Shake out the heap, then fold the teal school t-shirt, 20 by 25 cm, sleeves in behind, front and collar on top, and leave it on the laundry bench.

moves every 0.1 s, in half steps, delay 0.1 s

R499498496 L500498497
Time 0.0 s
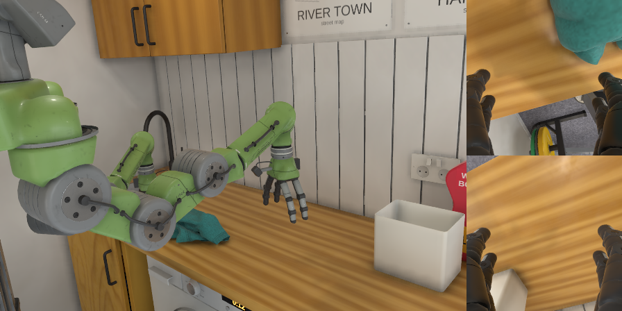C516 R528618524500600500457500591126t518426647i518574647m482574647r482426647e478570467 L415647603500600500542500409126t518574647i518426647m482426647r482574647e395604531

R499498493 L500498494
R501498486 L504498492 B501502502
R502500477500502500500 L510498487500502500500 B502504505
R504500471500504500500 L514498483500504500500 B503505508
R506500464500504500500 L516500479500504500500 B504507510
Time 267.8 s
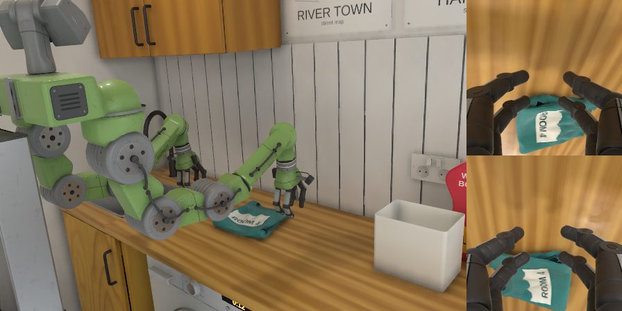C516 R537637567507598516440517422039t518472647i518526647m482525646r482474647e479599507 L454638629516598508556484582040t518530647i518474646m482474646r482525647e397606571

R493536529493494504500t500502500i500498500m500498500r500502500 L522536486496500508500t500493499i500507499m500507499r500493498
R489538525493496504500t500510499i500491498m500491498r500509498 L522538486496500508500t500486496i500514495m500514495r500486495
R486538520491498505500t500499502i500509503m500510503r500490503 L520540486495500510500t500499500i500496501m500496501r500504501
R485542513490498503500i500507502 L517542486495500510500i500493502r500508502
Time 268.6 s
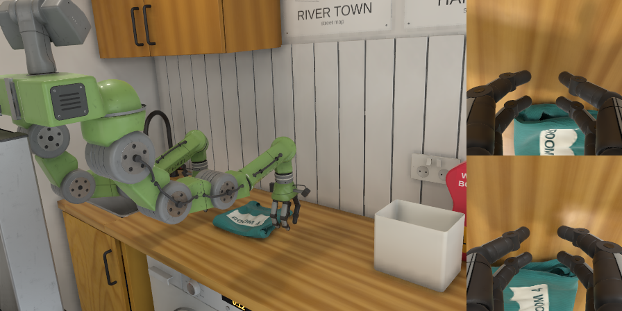C516 R533655576501600502443502418033t518475647i518524647m482525647r482475646e481598517 L462655625502600501557498582033t518525646i518476647m482476647r482524647e406606572

R484536509 L514536488500500503500
R482526507 L512526487
R487514503 L507514489
L500504494
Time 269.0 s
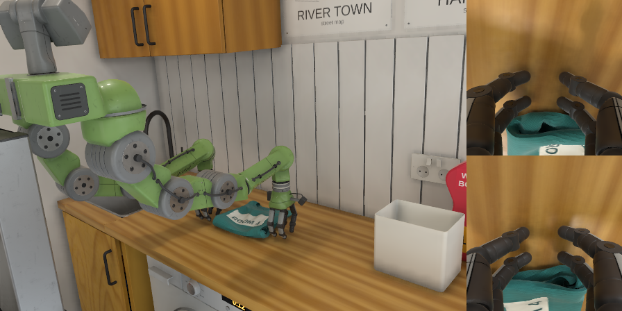C516 R530662578500600500443500418034t518475647i518525647m482525647r482475646e479599518 L465663623499600500557500582033t518525646i518475647m482475647r482525647e407608571

hold
hold
hold
hold
R496498495 L500498500
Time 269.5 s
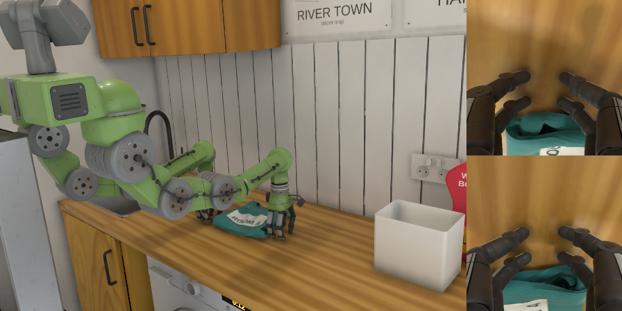C516 R529663578500600500443500418034t518475647i518525647m482525647r482475646e479599518 L465663622500600500557500582033t518525646i518475647m482475647r482525647e407608571

R495498494 L503498500
R491498492 L504498499
R487498490 L507498499
R484500490 L509500498
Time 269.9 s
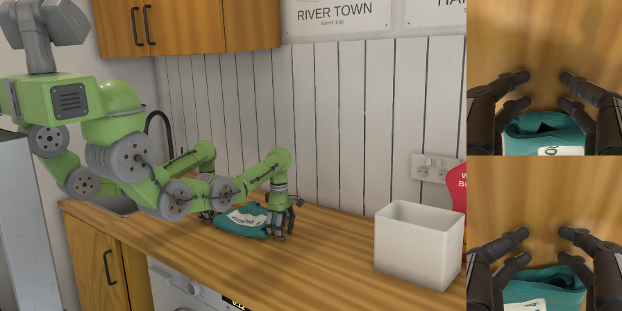C516 R528663577500600500443500418034t518475647i518525647m482525647r482475646e478601517 L467663623500600500557500582033t518525646i518475647m482475647r482525647e408607572

R486498493 L509498498
R487498498 L510498497
R486498502 L510498494
R484500503 L509498492
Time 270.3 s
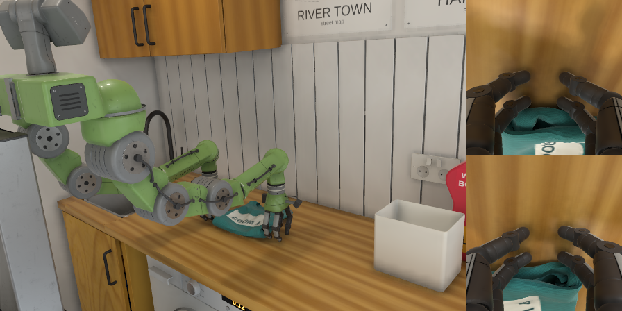C516 R525663576500600500443500418034t518475647i518525647m482525647r482475646e476602516 L469663622500600500557500582033t518525646i518475647m482475647r482525647e410606572

R485498504 L508496494
R488498505 L506498492
R487496506 L506498492
R487496506 L506498492
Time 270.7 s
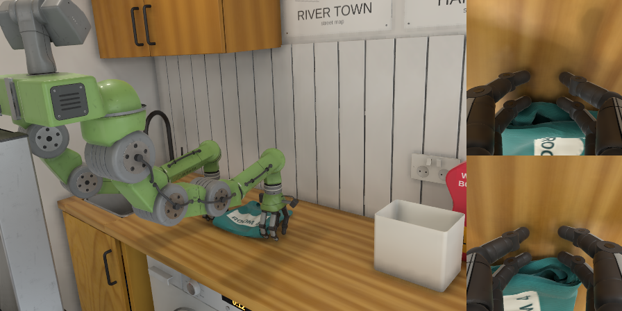C516 R523663578500600500443500418034t518475647i518525647m482525647r482475646e475603517 L471663621500600500557500582033t518525646i518475647m482475647r482525647e411605572

R487498506 L506498492
R487498506 L506498492
R487496506 L506496492
R488494505 L506494492
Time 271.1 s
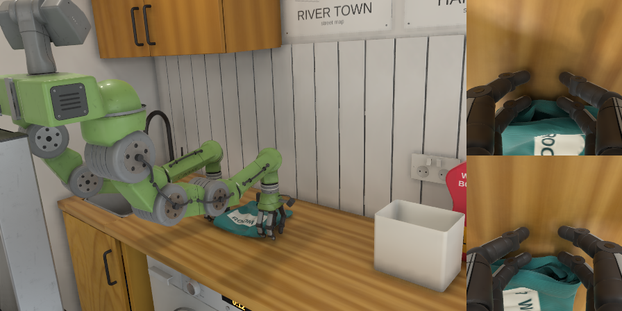C516 R521662579500600500443500418034t518475647i518525647m482525647r482475646e474603517 L473663620500600500557500582033t518525646i518475647m482475647r482525647e412605572

R488494505 L506494492
R487494506 L506494492
R488494508 L506494492
R490494506 L505494493
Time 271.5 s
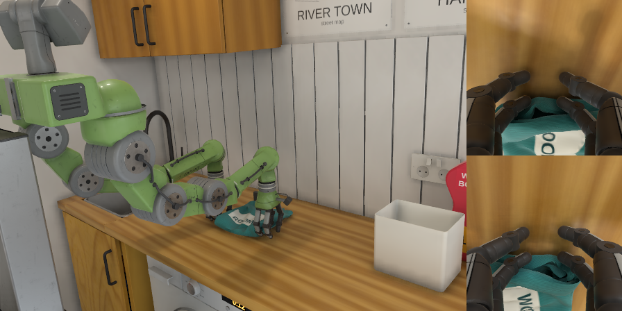C516 R519662581500600500443500418034t518475647i518525647m482525647r482475646e473602518 L475662619500600500557500582033t518525646i518475647m482475647r482525647e413604571

R491496502 L502496496
L500498497
hold
R499498498
L497498497
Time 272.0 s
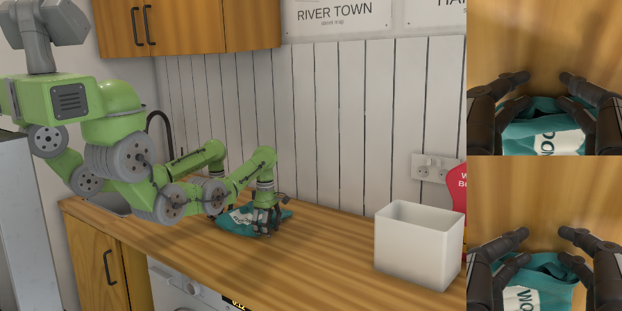C516 R518661582500600500443500418034t518475647i518525647m482525647r482475646e473602518 L475661619500600500557500582033t518525646i518475647m482475647r482525647e414603571

R499496498 L497496497
R499488496 L496488498
R502476493 L493478501
R508466488502500499500 L485466504500500497500
R511458483504502499500 L481458508502500496500
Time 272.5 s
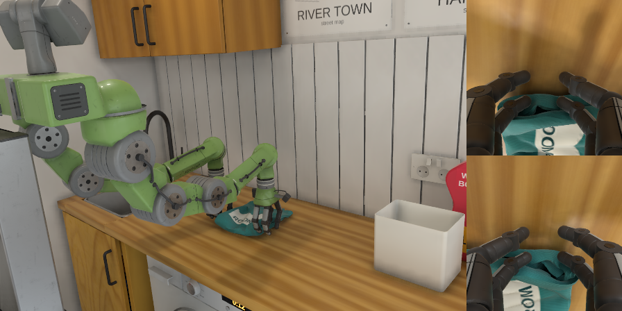C516 R519657581500600501443501418034t518475647i518525647m482525647r482475646e473601518 L474658619501600500557499582033t518525646i518475647m482475647r482525647e413603571

R516458476506504498500 L476456512502500493500
R520460470509504498500 L472460513501500492500
R523464468509504498500 L470464515504500492500
R521468469509504498500 L472468516504500492500
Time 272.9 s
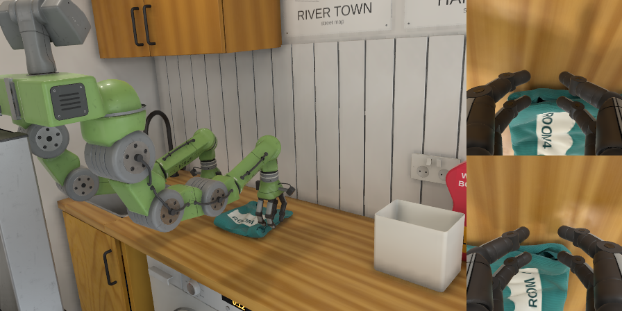C516 R523649576502600507440506420034t518475647i518525647m482525647r482475646e474602513 L469649622506600503557494582033t518525646i518475647m482475647r482525647e408603571

R514478480 L481480508
L491492502
R499498498
hold
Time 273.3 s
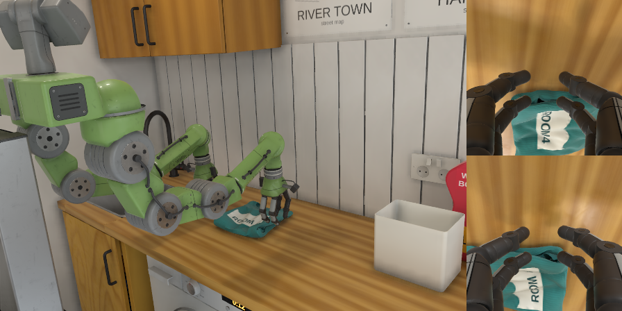C516 R525646573502600509440508421034t518475647i518525647m482525647r482475646e474602511 L467647623508600503557493582033t518525646i518475647m482475647r482525647e406604571

L499498498
hold
hold
hold
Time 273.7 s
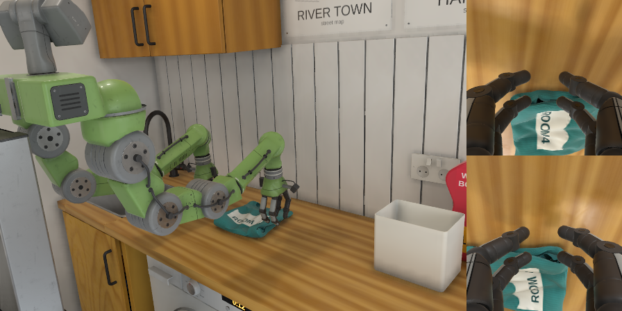C516 R525646573502600509440508421034t518475647i518525647m482525647r482475646e474602511 L467647623508600503557493582033t518525646i518475647m482475647r482525647e406603571

hold
R506486485503504497500t500497500i500503500m500503500r500497500 L487484506503500497500t500503500i500497500m500497500r500503500
R514472470507506496500t500492500i500509500m500508500r500492500 L473470512505500493500t500509500i500491500m500491500r500509500
R516464460509508495500t500487500i500514500m500514500r500487500 L465464514505500490500t500514500i500486500m500486500r500514500e479508502
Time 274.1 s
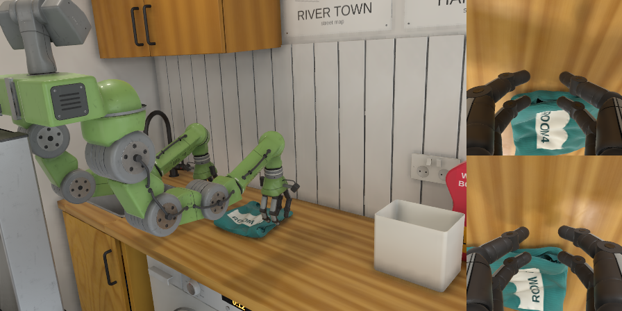C516 R527644571504599511438511422039t518472647i518527647m482527647r482472646e474603508 L465644625510599505557490582039t518528646i518473647m482473647r482528647e404604571

R512464458507508496500t500484500i500517500m500517500r500483500 L463466513504498492500t500517500i500483500m500483500r500517500e480510504
R509468458509508498500t500482500i500518500m500519500r500481500 L465468511505498493500t500517500i500481500m500481500r500518500
R509470458509508498500t500482500i500519500m500519500r500481500 L466470513505500493500t500518500i500481500m500481500r500519500
R508474457507510496500t500482500i500519500m500519500r500481500 L468472511503500495500t500517500i500481500m500481500r500519500
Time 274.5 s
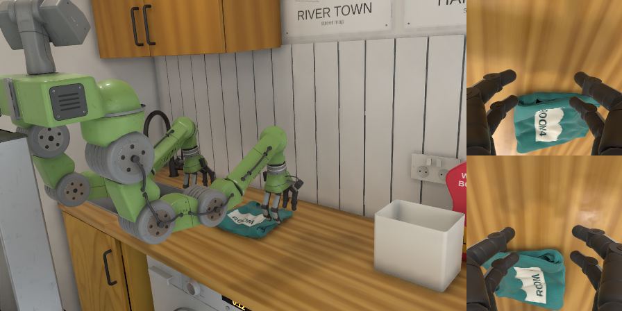C516 R529637563507598517434518427081t518451647i518548647m482548647r482452647e473604502 L458637628516598508556484581081t518549647i518452647m482452647r482548647e399606571

R505472456507510496500t500483500i500519500m500519500r500481500 L466472513503498495500t500517500i500481499m500481499r500519499
R501474455509510498500t500481499i500519499m500519499r500481499 L467472510503498495500t500519499i500481499m500481499r500519499
R501474452507510499500t500489500i500515499m500514499r500486499 L464474510505500493500t500513500i500486499m500486499r500514499
R498476452507510499500t500494500 L467474507505500493500m500492500
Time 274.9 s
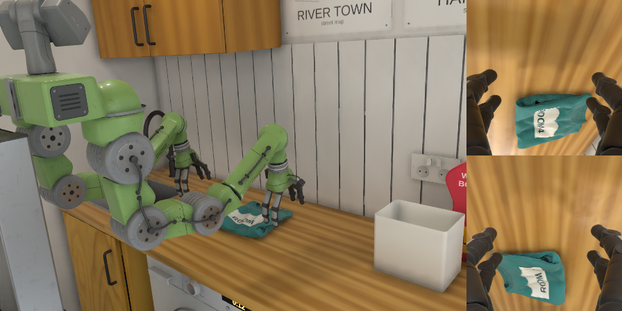C516 R531632553511597523429523434126t518429646i518571647m482571647r482429646e471606495 L451632630521597512554479581126t518572646i518429646m482429646r482571646e394606570

R498476452509510498500t500496500i500503500r500497500 L465478508503498495500t500503500r500503500
R498478452509512498500 L467478507503498495500t500501500
R496480451507512499500t500498500 L465480508505498493500
R494482450506512498500 L467480507505500493500
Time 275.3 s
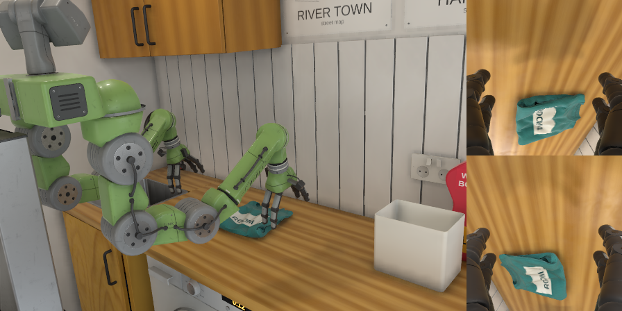C516 R531627544514595528424529441126t518425646i518574647m482574646r482426646e468608488 L445627632525596515552474581126t518574646i518426646m482426647r482574646e389606569

R494482450507510499500t500501500 L467482507503498495500
R493484451507510499500 L465484506505498496500
R493486451507512499500 L467484507505498496500
R492490460507510499500 L473490505503500497500
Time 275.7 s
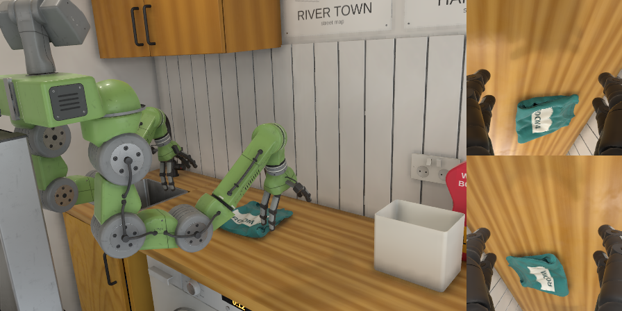C516 R530624534518593532420533449126t518426647i518574647m482574646r482426646e464610482 L438624634528594518550469581126t518574646i518426646m482426647r482574646e385607568

R494492471504508499500 L480490504503500497500
R497496484
L496498498
L499500498
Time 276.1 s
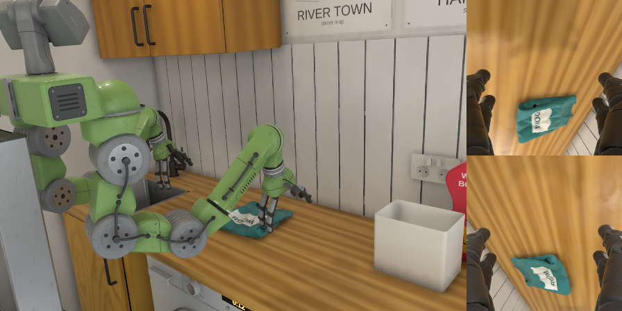C516 R529623530519592533419534453126t518426647i518574647m482574646r482426646e462611480 L436623634529594519550468580126t518574646i518426646m482426647r482574646e384608568

hold
hold
hold
hold
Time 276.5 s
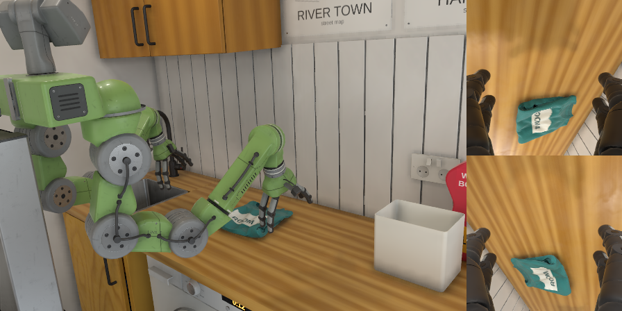C516 R529623530519592533419534453126t518426647i518574647m482574646r482426646e462611480 L436623634529594519550468580126t518574646i518426646m482426647r482574646e384608568

hold
hold
hold
hold
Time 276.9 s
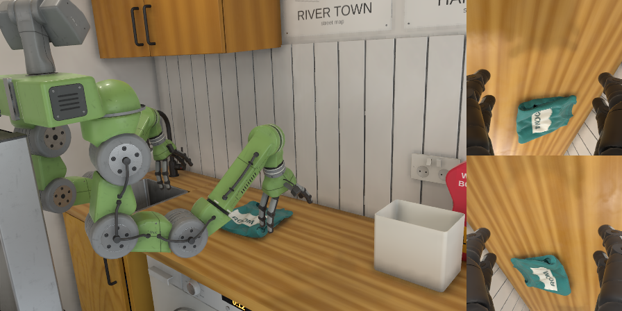C516 R529623530519592533419534453126t518426647i518574647m482574646r482426646e462611480 L436623634529594519550468580126t518574646i518426646m482426647r482574646e384608568

hold
hold
hold
hold
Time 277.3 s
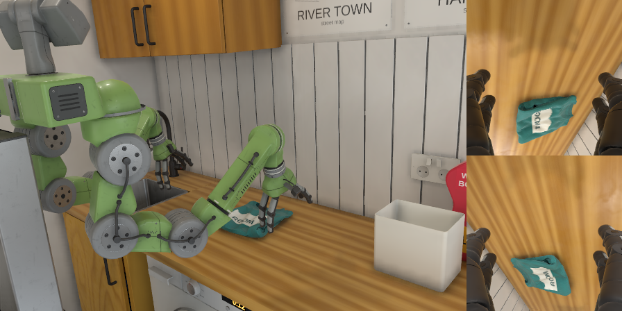C516 R529623530519592533419534453126t518426647i518574647m482574646r482426646e462611480 L436623635529594519550468580126t518574646i518426646m482426647r482574646e384608568

done
